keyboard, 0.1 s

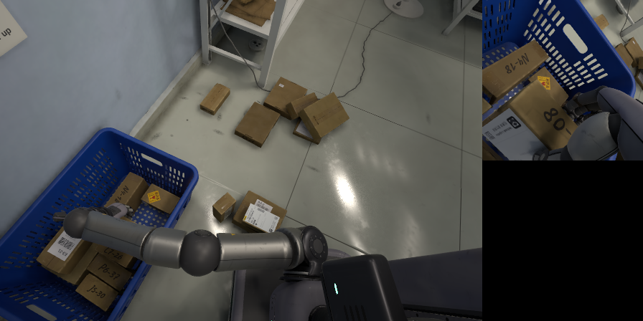R -310 810 174, -14 96 -25, 40 29 87, 47, tips 13 8 105, 17 67 105, 3 67 105, -11 68 102. Base. Camera 1104, 9 89 45, 100 -10 0

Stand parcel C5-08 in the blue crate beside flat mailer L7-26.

> d1 f11 x15
